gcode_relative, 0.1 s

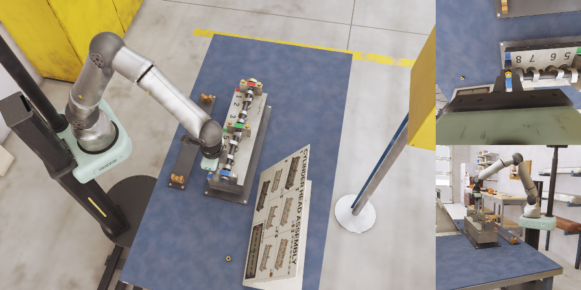R 315 -425 181, 0 0 -100, 75 66 0, 12. Base. Camera 64 -971 1347, 23 46 -86, 83 -55 -7

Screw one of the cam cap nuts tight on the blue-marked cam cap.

G91 G1 X0.0 Y0.0 Z0.0 A0.0 B0.0 C-12.6 S0.2
